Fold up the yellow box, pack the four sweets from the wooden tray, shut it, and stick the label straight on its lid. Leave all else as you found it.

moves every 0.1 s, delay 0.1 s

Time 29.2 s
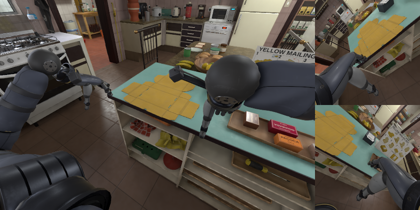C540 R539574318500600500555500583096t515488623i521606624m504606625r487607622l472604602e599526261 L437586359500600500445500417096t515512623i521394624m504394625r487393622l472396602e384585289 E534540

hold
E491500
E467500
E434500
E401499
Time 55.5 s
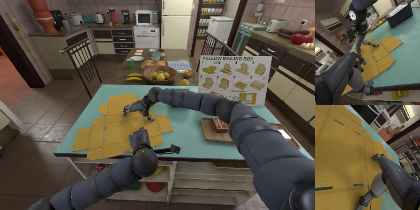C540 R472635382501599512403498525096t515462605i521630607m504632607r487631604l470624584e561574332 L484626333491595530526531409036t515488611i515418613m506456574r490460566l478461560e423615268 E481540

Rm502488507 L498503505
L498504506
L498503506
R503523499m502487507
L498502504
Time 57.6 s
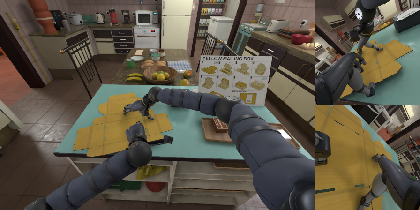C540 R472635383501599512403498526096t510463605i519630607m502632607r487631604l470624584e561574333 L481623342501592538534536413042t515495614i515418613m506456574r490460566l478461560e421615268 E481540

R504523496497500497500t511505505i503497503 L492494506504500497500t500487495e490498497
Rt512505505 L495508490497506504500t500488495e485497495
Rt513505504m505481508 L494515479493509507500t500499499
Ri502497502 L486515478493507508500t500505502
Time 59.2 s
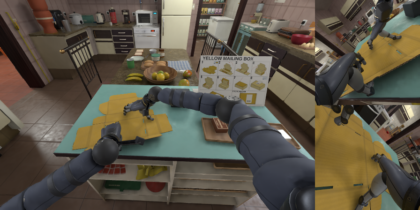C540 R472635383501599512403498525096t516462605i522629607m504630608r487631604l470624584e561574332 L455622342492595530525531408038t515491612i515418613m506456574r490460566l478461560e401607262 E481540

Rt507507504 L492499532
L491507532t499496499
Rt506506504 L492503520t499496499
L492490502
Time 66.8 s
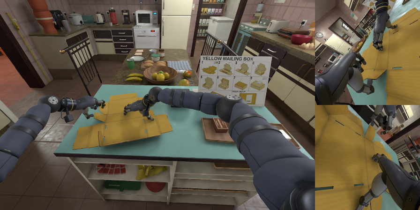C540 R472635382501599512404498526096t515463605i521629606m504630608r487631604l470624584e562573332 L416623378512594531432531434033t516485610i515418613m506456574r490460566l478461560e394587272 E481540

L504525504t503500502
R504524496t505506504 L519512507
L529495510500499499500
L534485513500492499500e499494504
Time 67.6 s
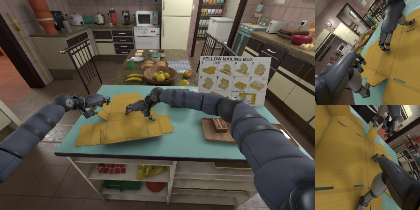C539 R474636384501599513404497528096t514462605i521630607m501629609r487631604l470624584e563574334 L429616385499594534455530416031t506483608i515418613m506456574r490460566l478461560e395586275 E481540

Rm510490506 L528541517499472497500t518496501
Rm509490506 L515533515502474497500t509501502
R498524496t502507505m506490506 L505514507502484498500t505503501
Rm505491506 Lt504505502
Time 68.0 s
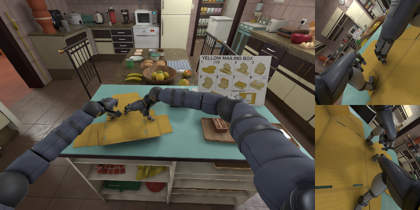C540 R473635382500599512404497527096t518462604i521630607m507630609r487631604l470624584e562573332 L437627387491594532486531406028t525481610i515418613m506456574r490460566l478461560e405594276 E481540

Rt501507505m504490506 Lt498505502
Rt501508505 L498504503500500500500t496505502
Rt500508505m503491506 Lt494505501
R501524496 L498502503499503500500t495505501
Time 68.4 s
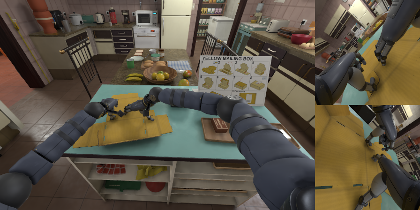C540 R472635382500599512404497527096t517462604i521630607m506630609r487631604l470624584e562573333 L437627387490594532487531406034t522486612i515418613m506456574r490460566l478461560e405595276 E481540

Rt500508505m502491505 L495495502497513502500t495504500
Rm503491505 L491488500496522504500
L489484499495526504500t496501500
Rt501508505m503492506 L488485498495526504500t498499500
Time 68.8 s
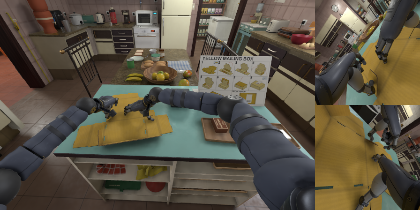C540 R473635382501599512404498527096t515463604i521630607m505630608r487631604l470624584e562573333 L435622386494595530460525412037t517490612i515418613m506456574r490460566l478461560e400586277 E481540

Rm503492506 L487487498496526504500
Rm502492506 L487492497496526505500
Ri501499499 L486494496497526507500
L485497495498526508500
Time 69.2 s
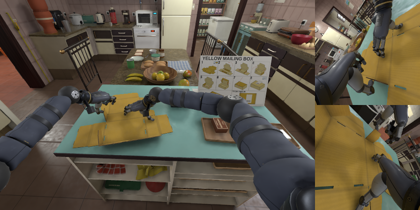C540 R473635382501599512404497527096t515463604i521630607m505630608r487631604l470624584e562573333 L430616382496596526427516433036t516489612i515418613m506456574r490460566l478461560e399580279 E481540

Ri501499500 L483498495499526508500
L485499496499523507500
Ri500500501 L491501500499513504500
Rm502493506 L496503503499504501500
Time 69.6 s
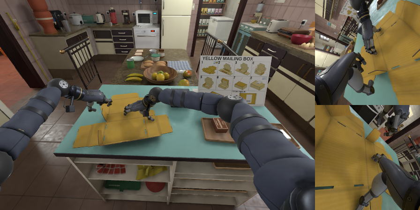C540 R472635382501599512404497527096t515463604i521630607m504630608r487631604l470624584e562573333 L424614379495596527409507459036t516489612i515418613m506456574r490460566l478461560e401576282 E481540

hold
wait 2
Rt501508506
L498505505
L498506505
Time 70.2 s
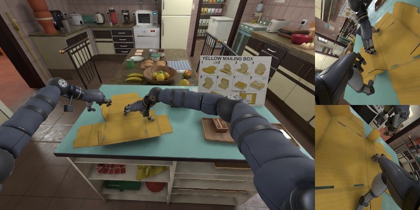C540 R472635382501599512404498527096t514463605i521630607m504630608r487631604l470624584e562573333 L424614380495596527409507459036t516489612i515418613m506456574r490460566l478461560e402575283 E481540

Rt502508506
hold
Rm503493506
hold
Ri499500500 Li500499502m500500501
Rt502509506 Lt500504505i501493507m499499511r500501505l501501501
Rm503494506 Lt503512510i503485511m498491531r499499525l502503513
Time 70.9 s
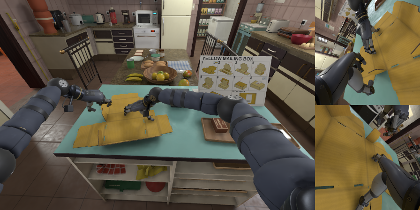C540 R472635382501599512404497527096t515463605i521630607m504630608r487631604l470624584e562573333 L424615380495596527409507459038t516490613i515416616m506457577r490460567l479461560e402575283 E481540

Lt498519511i504480509m498463547r496474550l499491538
Lt497518506i505484504m498441538r496443550l493459547
Ri501500500 Lt501512501i504492500m500447519r498441530l491438530
Lt501505499m501474503r500457506l494445506
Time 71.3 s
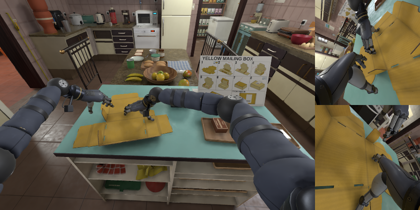C540 R472635382501599512404497527096t515463605i521630607m504630609r487631604l470624584e562573333 L424615380495596527409507459096t514510624i520394624m504404626r486413624l473427610e402575283 E481540

Lm500490499l498470493
Rm503494505 Lr501491498l500489495
R500519499 Lt499492501i500508500m500508500r500507499l501510504
R500511499 L499506503499501500500t499489501i500511500m500512500r500511500l501509504
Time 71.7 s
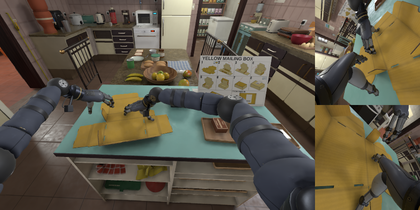C540 R473635382501599512404498527096t515463605i521630607m504630609r487631604l470624584e562573333 L424615380495596527409507459096t516511624i521398625m504396625r488396622l472399604e402575283 E481540

R500503498 L499507503t499487501i500511500m500512500r500512500l501508504
R500496496498498497500 L500506502499502501500t500488500i500511500m500512500r500512500l500508502
R500493487499495498500t500504503m502492504 L501504500t500488500i500512500m500512500r500511500l500516502
R501495475499491498500t500499500 L501503498500501501500t500488500i500512500m500512500r500512500l500515501
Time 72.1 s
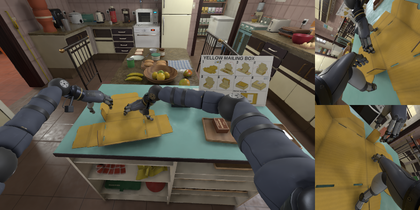C540 R473633377503599510403501523096t516471610i521630607m506626613r487631604l470624584e564571331 L425617379495597526408506461065t515494624i521414626m504414625r487413622l472415609e404575282 E481540

R501498469499489499500t499494497m500500499 L501503498500502501500t500488500i500511500m500512500r500512500l500511500
R501500468500488499500t499494496m498505496 L501504499500502501500t500489500i500512500m500512500r500512500l500510500
R501502472500489500500t499495497m498506496e510499498 L502504500t500490500i500512500m500512500r500512500l500505500
R501506478499491500500 L502504499500501501500t500490500i500506500m500505500r500505500l500505500
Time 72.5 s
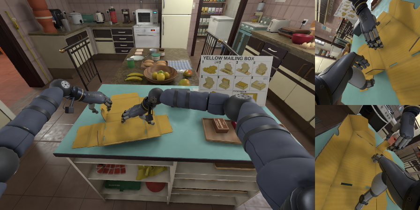C540 R474633364502599511400502506096t515465607i521630607m505628610r487631604l470624584e569571330 L425618379494596526407505463037t515481624i521429626m504429625r487428622l472429609e404576282 E481540

R500509486499495500500m499502498 L501504499500502501500t500496500i500504500m500505500r500505500
R499512493500498500500 L500504498499502501500t501491498i500507499m500503499
R500515498 L500504499t500498500i500502500m500502500
R501519499 L500504500500501501500t501489497i500506498m500503499
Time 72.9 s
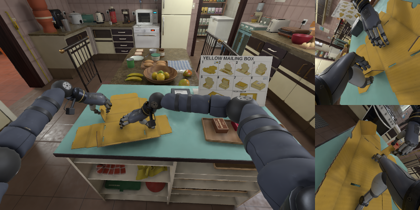C540 R473636361500599512400499501096t515463606i521631606m503631606r487631604l470624584e570573330 L425620378494597525406503465022t515472624i521436625m504433625r487432622l472431609e404576283 E481540

R501521499i500499501m502499502 L500505500500502501500t502479494i500510497m500506499
R501521500t501501501m502498503 L500506501t500502501i500497501m500500501
L500507503499501500500i500494502m500498501
Rt502501502i501498502m502497504 L500506503499502501500
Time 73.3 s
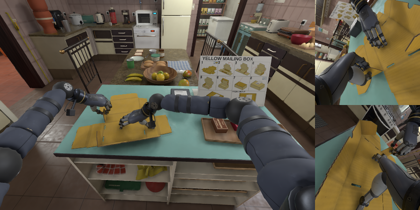C540 R473636362499599512400499501096t514463605i520631606m503632606r487631604l470624584e569574331 L426621378493596526405502467017t516468623i521436625m504435625r487433622l472431609e405577284 E481540

Rt502502502m502496504 L500505502
Rt502502503m502496505 L499506502499501501500
Ri501497502 L499506502
Rt503502503m502495505
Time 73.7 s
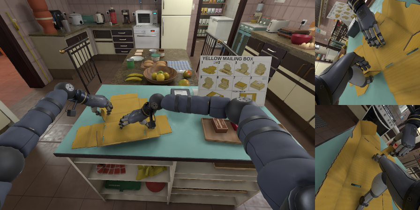C540 R473636362499599512400498501096t514463605i521630607m503632607r487631604l470624584e569574331 L426622378492596525405500469024t515473625i521434626m504434625r487433622l472431609e405577284 E481540

hold
Rt503503504m502495505
R502521499m502494505
hold
Rt503504504m503494505
L499501502
Rt503504505i501498502m503493506
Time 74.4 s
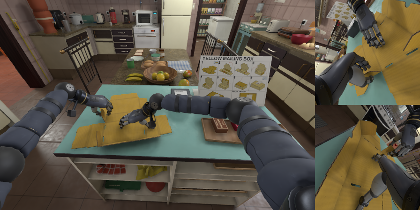C540 R473636362498599512400498501096t515463605i521630607m504632607r487631604l470624584e569574331 L426622378492596525405500469024t515473625i521434626m504434625r487433622l472431609e405577284 E481540

hold
L498503502
Rm503492505
Rt503504504 Lt500494500i500505500m500505500r500505500l500505500
L498503503i500506500l500506500
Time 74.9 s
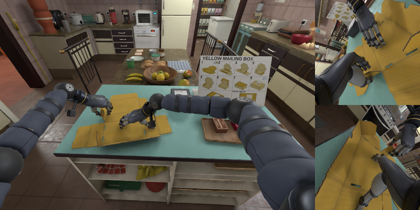C540 R473636362499599512400498501096t515463605i521630607m504632608r487631604l470624584e570574331 L426622377492596525405500469024t515473625i521434626m504434625r487433622l472431609e405577284 E481540

Rm503491506 L497503503t500494500i500506500m500505500r500506500l501506500
L497502502t500495500i500506500m500506500r500506500l501506500
Rt503505504 L496502502t500495500i500506500m500505500r500506500l500506500
Ri500498501 L496503502t499495500i500507500m500506500r500506500l500506500
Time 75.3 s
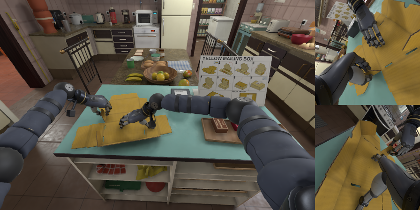C540 R473636362498599512400498501096t515463605i521630607m504632607r487631604l470624584e569574331 L426622377492596525405500469010t516466625i521441626m504441626r487440622l473439610e405577284 E481540

Rm503490506 L497503502t499495500i500507500m500506500r500506500l500506500
Lt500495500m500506500r500506500l500505500
Lt500498499i500503499m500501499r500507499l500506500
Ri500499501m503490506 Lt501491497i500505498m500501499r500502499l500505500
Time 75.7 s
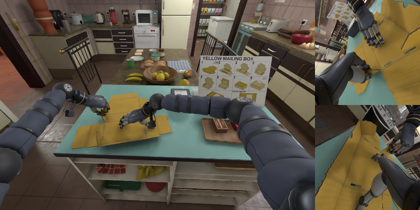C540 R473636362498599512400498501096t515463605i521629607m504632607r487631604l470624584e570574331 L425622377492596525405500469001t515463626i521448626m504447626r487447623l472446610e404577283 E481540

Rm503489506 Lt502483494i500507497m500502498r501503499
Lt502479492i499508497m500503498r501503499
Lt502481493
L499502502500499500500t502481493i499509497m501504498r501504498l500501500
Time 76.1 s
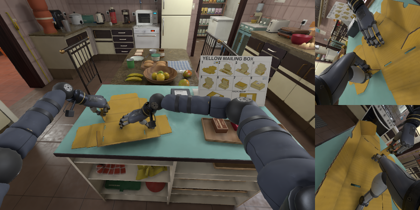C540 R473636362498599512400498501096t515463605i521630607m504632607r487631604l470624584e570574331 L425622377492596525405500469000t515462625i521449626m504447625r487447623l472450610e404577283 E481540

L500500495504499501500m501505498r501505498
Rm503488507 L501498488508500502500e469511475
L502499483509500503500i499509496r500504498
R503521499498500496500 L504501481509500503500
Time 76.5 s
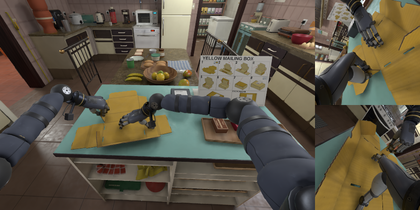C540 R472635362498599512400498501096t515463605i522630607m506632607r487631604l470624584e570574330 L425621373489594533405500469000t515462625i521449626m504447625r488447622l472451610e394581275 E481540

Rm500487507 L505503481509500502500
Ri497499501 L505506482509500502500
Ri495499501 L504511482509500502500
Rm497486508 L504515482508500502500t505481493m500503499
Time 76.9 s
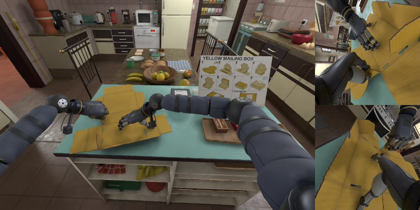C540 R472635361498599512400498498096t513463605i524630607m509632607r487631604l470624584e570574331 L427621366484586548405500469000t513462624i521449626m504448625r487448622l472451610e386586263 E481540

Ri494498501 L504520484507500502500
Rt506505505m496485508 L504524486505500502500
Ri494498501m496485508 L502527490502501502500t506482493i499510496r501502499
Rm496484508 L500528494499502501500
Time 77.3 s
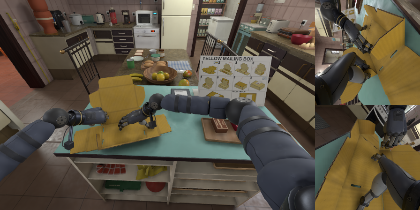C540 R472636361498599512400498498096t512463605i522630607m507632607r487631604l470624584e569574331 L429623361482578560405501469000t509461624i521449626m504448625r487448621l472451610e382590256 E481540

Rt508505505m495484508 L499529497497502500500
Ri497498501m495483508 L499530499
Rt509505504 L497528501495501500500
Rt510505504
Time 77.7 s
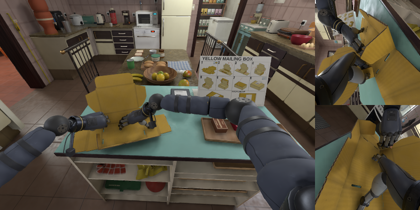C540 R472636362498599512400498497096t512463605i519630607m505632607r487631604l470624584e569574332 L430625360483576563404501472000t509460623i521447626m504447625r488448621l471451610e381592255 E481540

Rt511505504m496482508
Ri499498500
Rt512505504m496482508 L495521503t506488497i500509497m500503499r500501500
Ri500499501 L495503504493500499500t502496499i500503499m500501500
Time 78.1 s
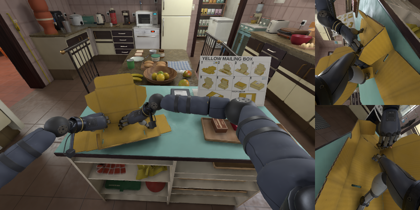C540 R472636362498599513400498497096t513463605i519629607m504631607r487631604l470624584e569574332 L430626360483575563404501472000t509460623i521447626m504447625r488448621l471451610e381591254 E481540

Rt512506504 L495483507490499498500t500501500i500499500m500499500r500499500l500499500
Ri501500501 L495467516484498496500t500502500i499498500m500498500r500498500l499498500
Rm496484509 L496458520479497494500t500502499i499496500m500497499r500497499l499496500
R505522502m497485509 L498472514485498495500t500503500i500495500m500496500r500496500l500495500
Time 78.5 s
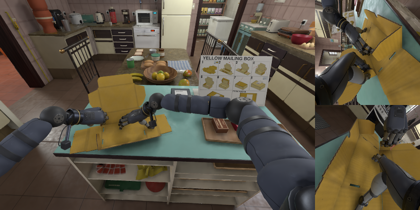C540 R472635361498599512400498498096t517462605i520629607m503629608r487631604l470624584e570574331 L428616361485586549405500470002t509463624i521445626m504445625r487446622l471450610e385582264 E481540

Ri501500500 L499493506494499498500t503511500i500485500m500489500r500491500l500483500
Rt507506503m498486508 L498503503t504509501i500489499m500490500r500490500l501485500
Lt505507501i500493499r500491500l501489500
Rt506506503 Lm500497500l502495500
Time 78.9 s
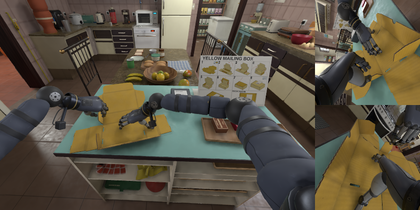C540 R472635362498599513400498498096t517463605i521629607m503629608r487631604l470624584e570574331 L428611363487591540405500469022t512471624i520433626m504435625r487436621l471434610e386580266 E481540

Rt505506503m499487508
hold
Lt501500500
Rt505505503m499487508 L499503504
hold
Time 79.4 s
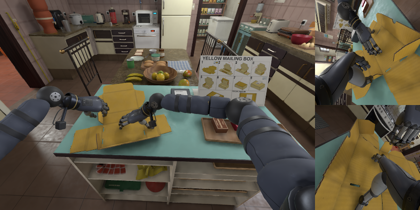C540 R472635362497599513400498499096t516463605i521629607m504629609r487631604l470624584e569574331 L428611363487590541405500469025t515473624i521433625m504434625r487433621l472431610e386580266 E481540

Rt505505503m499488507
Rt504505503 L499503503
L497505507498499499500
R504524501 L492510514496496498500
R504525502t504504503 L491513517495495498500
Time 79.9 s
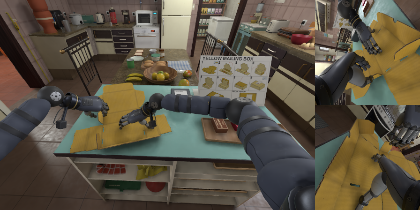C540 R472635362497599513400497499096t515463605i521629607m504629609r487631604l470624584e570574331 L427612365487592538406501466025t515473624i521433625m504433625r487433621l472431610e387580268 E481540

R504526502m499489507 L493517514496497499500e508499510
R504527502 L495519510497498500500e505501504
R504528501 L497519506e503505501
R504529501t504505503m498490507 L498516504e501505499
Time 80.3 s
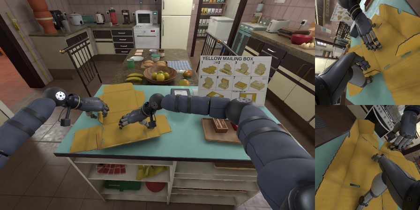C540 R472635362497599513400497499096t515462605i521629607m504629609r487631604l470624584e569574331 L425619368486593534407500463025t515473624i521433625m504433625r487433621l472431610e390581271 E481540

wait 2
Rm499491507
Ri500501500
hold
Rm499492506
L498504505
Rt504505504
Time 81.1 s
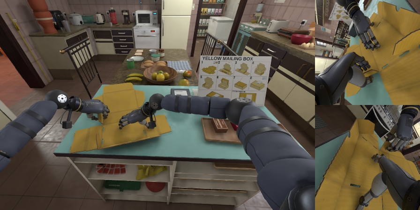C540 R472635362497599513400497499096t515463604i521630607m504629608r487631604l470624584e569574331 L425620368486593534407500463025t515473624i521433625m504433625r487433621l472431610e390582271 E481540

hold
Ri499499499m499493506
hold
Lt500496500i500504500m500504500r500504500l500505499
Rt505506504 Lt500495500i500505500r500505500l500506499
Ri501500501m499494506 Lt500495500m500504500r500505500
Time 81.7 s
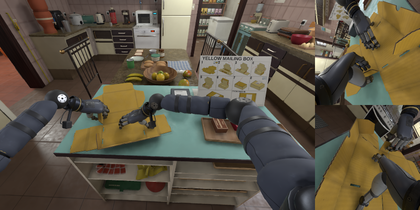C540 R472635362497599513400497500096t515463605i520629606m504629608r487631604l470624584e569574331 L425620368486593534407500463019t515470624i520436625m504436625r487436622l472435609e390582271 E481540

Lt500496500i501505500m500504500r500505500l500505500
Lt500496500i501505500m500504500r500505500l500504500
Rm498494506 Lt500496500i500505500m500504500r500505500l500504500
Lt500496500i500505500m500505500r500505500l500505500
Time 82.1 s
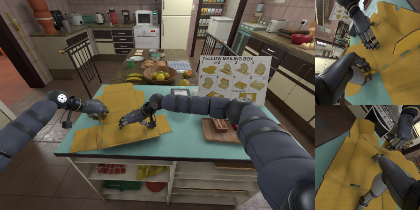C540 R472635362497599513400497500096t515463605i521630607m504629608r487631604l470624584e569574331 L425620368486593534407500463009t515465624i521442626m504441625r487442622l472441609e390582271 E481540

Rm498495506 Lt500495500i500505500m500505500r500505500
Lt500495500i500506500m500505500r500505500l500504500
Lt500500499i500505500m500505500r500501500l500504500
Lt500494498i500503499m500501500r501502499l500505500
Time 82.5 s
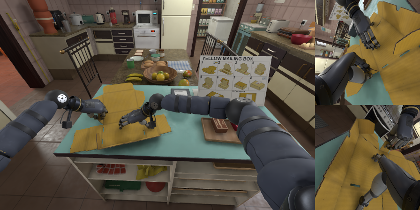C540 R472635362497599513400497500096t515463605i521630607m504630608r487631604l470624584e569574331 L425620368486593534407500463001t515463625i521447626m504446626r487445622l472446609e390582271 E481540

Rm498495506 Lt502482493i499507496m500503498r501504498
Lt503471487i499512493m500505496
Rm498496506 Lt504469486i498514493m501507496
Lt504471486r501505498
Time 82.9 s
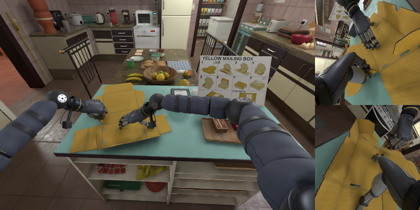C540 R472635362497599513400497500096t515463605i521630607m504631608r487631604l470624584e569574331 L425620368486593534407500463000t515460624i521449624m504446625r487445622l472449609e390582271 E481540

Ri500501500
Rm500492506 Li503515493
Lm500508496
Ri500499500m501490506
